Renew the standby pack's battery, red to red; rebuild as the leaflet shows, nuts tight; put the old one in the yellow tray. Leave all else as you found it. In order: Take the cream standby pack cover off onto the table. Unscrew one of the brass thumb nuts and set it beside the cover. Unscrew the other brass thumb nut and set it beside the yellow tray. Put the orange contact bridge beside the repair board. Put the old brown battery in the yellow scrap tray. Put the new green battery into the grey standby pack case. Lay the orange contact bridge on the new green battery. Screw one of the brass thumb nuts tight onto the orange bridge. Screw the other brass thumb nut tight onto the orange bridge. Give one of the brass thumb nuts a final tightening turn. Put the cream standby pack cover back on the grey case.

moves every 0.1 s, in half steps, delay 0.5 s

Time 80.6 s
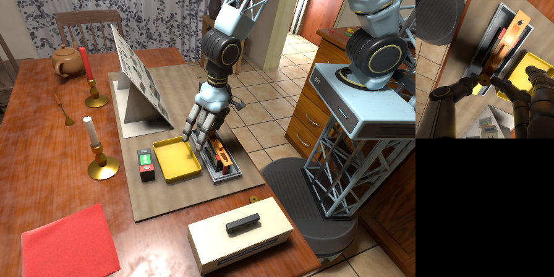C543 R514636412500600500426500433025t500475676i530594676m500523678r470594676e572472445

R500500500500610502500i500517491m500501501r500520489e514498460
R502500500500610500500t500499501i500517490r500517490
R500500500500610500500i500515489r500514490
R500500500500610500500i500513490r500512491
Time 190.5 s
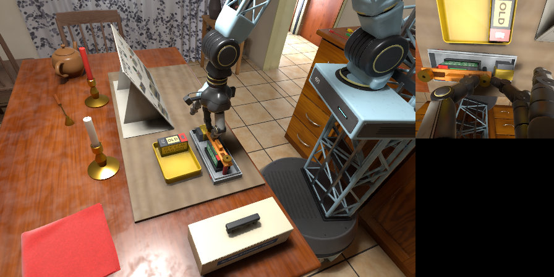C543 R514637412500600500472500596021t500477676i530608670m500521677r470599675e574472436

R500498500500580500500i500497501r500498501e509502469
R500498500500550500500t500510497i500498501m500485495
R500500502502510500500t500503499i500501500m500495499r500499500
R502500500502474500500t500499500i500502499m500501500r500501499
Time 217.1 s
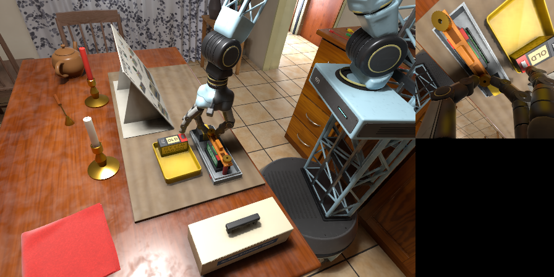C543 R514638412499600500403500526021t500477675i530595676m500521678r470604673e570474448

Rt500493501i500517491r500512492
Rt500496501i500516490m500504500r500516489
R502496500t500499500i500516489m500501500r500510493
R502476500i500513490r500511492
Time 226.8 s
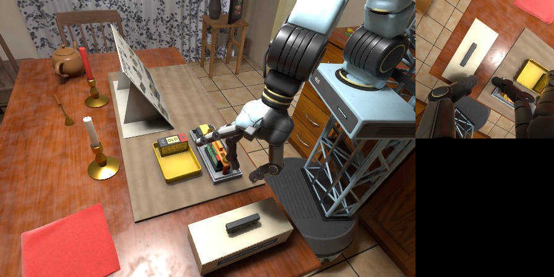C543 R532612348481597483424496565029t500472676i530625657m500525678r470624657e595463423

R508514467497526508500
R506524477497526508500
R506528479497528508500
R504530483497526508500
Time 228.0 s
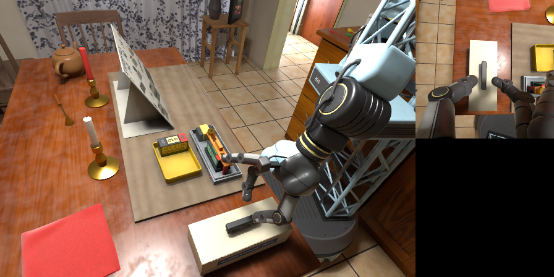C543 R535621329460591492467494594029t500472676i530625657m500525678r470625657e612469392

hold
R496520498
R492542499498498500500e504524459
R490564499e507538437
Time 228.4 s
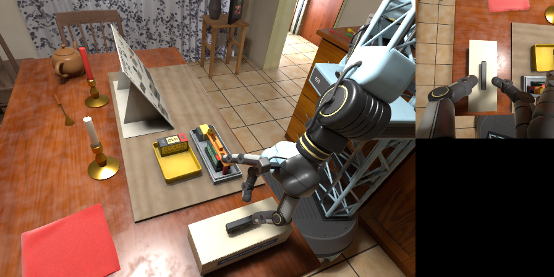C543 R535621329459591492467494594029t500472676i530625657m500525678r470625657e613469391

R492568499t500501500m500498500e511542430
R494558501t500505500m500495500e508538443
R498540500e508528461
R502520502t500505500m500495500e508514479
R500506502t500505500m500495500e507506489
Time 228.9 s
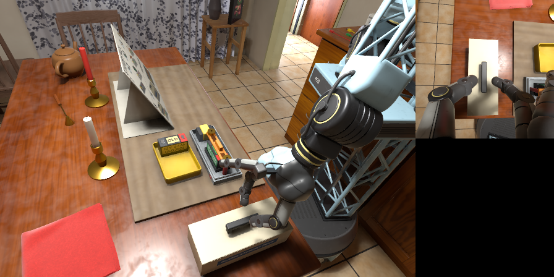C543 R534626329460591491467494594029t500472676i530625657m500525678r470625657e613471387

Rt500505500m500495500e503502494
Rt500505500m500495500
Rt500505500m500499500
R500500500t500501500m500498499
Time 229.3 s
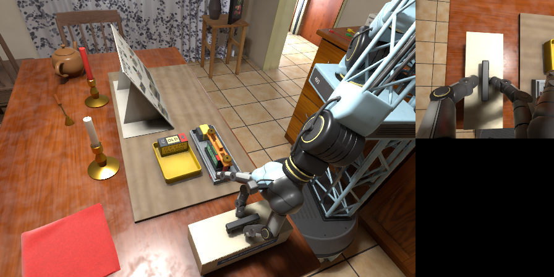C543 R533637329459591491467495594020t500477676i530625657m500521678r470625657e615479375

Rt500513494i500496503m500478490r500496503
Rt500525487i500493506m500460477r500493506
Rt500532481i500493506m500451467r500492506
R500500500i500492506r500492506
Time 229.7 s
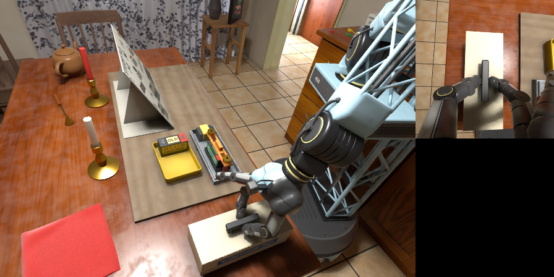C543 R533637329459591491467495594013t500481676i530625657m500518679r470625657e615479374

Rt500532482i500492506m500450467r500492506
Rt500532482i500492506m500450466r500492505
Ri500492505r500492505
Ri500492505r500492505
Ri500492505r500493504
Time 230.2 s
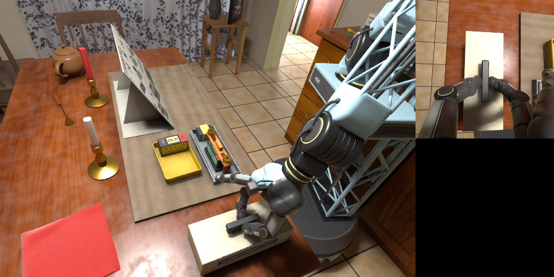C543 R533637329459591491467495594009t500484675i530618662m500516677r470618662e615479374

R500488502i500492505r500493504
R500466502500498500500i500492504r500493504
R499442506500488500500
R498420514500472500500r500494503e493446583
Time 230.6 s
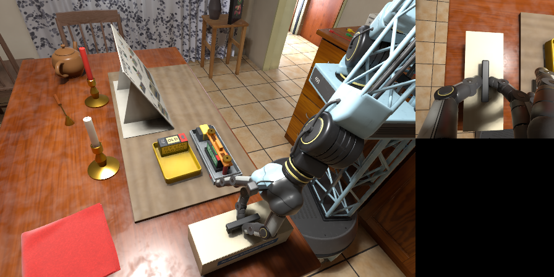C543 R533637329459591491467494594008t500484674i530608669m500516677r470608669e615479374

R495416525500462500500i500497501e485444600
R493434529500466498500e480454593
R494460533500472498500
R493474531500478498500
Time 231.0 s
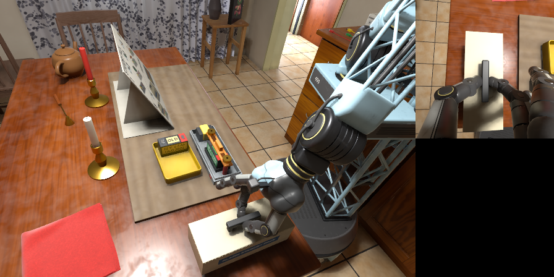C543 R533633329459591491466494594008t500484674i530599675m500516677r470600674e615478376

R494474533500478500500
R492474535498478500500e479482563
R492478535498478500500
R492482537500482498500
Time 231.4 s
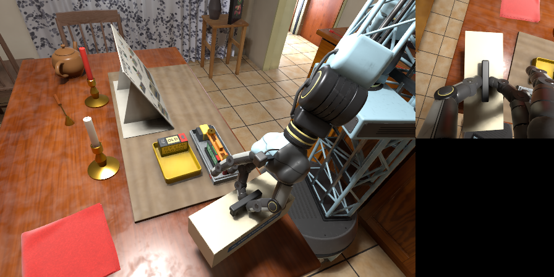C543 R532620334463591482445494583008t500484674i530595676m500516677r470595676e613468393

R492486537500484498500
R492490537500484500500e481492548
R494492539500484500500e485494546
R494492539500484500500e485494548
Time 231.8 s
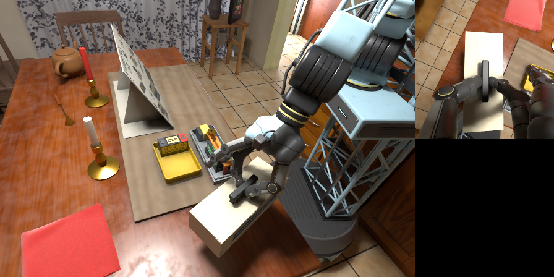C543 R531615340466591476433494574008t500484674i530595676m500516677r470595676e609463406

R490490539500484500500e484496552
R492490537500482500500e483496550
R492490537500484498500e483496550
R492492539500484498500e485498548
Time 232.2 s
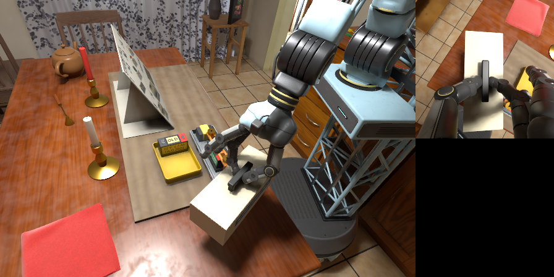C543 R529613347469591472424494565008t500484674i530595676m500516677r470595676e604461417

R492492539500484498500e487498548
R492490539500484500500e491498545
R492490539500484500500e493498543
R492490541500482500500e494500541
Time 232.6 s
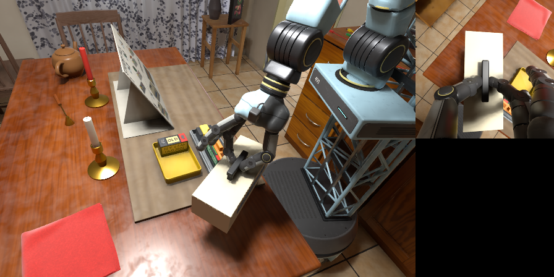C543 R528611355472591469417494555008t500484674i530595676m500516677r470595676e601460427

R489490547500478500500e495500543
R488488556500476500500e499498542
R486488560500474498500e500498538
R487486564500474498500e503498532
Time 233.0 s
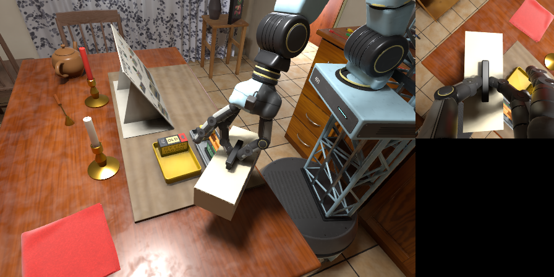C543 R526609362476591466411494546008t500484674i530595676m500516677r470595676e599459436

R484484574500468500500e507498525
R481482587500462500500e505500526
R478484597500456500500e494504535
R476490607500450498500
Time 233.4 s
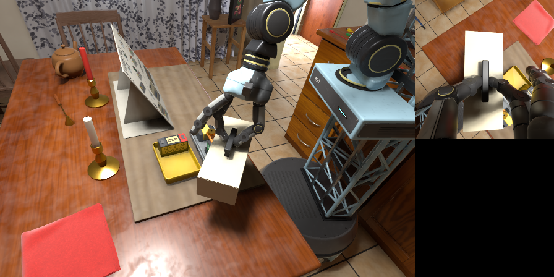C543 R524607372482591463405494532008t500484674i530595676m500516677r470595676e598459444

R478516597500446498500
R483556568502448498500
R490586533502460500500
R495588511
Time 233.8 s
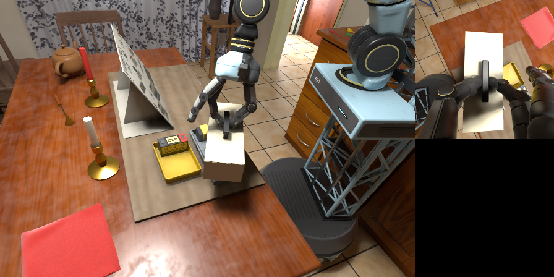C543 R521604388491591459401494508008t500484674i530595676m500516677r470595676e599458451

R502570504500494500500
R504552500
R500534500
R500516500
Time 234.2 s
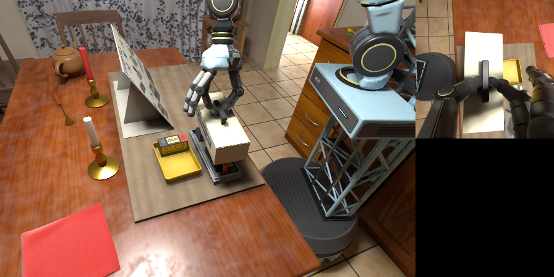C543 R517611404506591458404494473008t500484674i530595676m500516677r470595676e590462460

hold
hold
hold
hold
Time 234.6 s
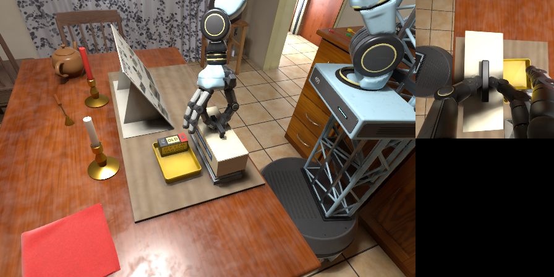C543 R517625405509591459406495468008t500484674i530595676m500516677r470595676e577470464

hold
hold
R500498502
R500500502500502500500
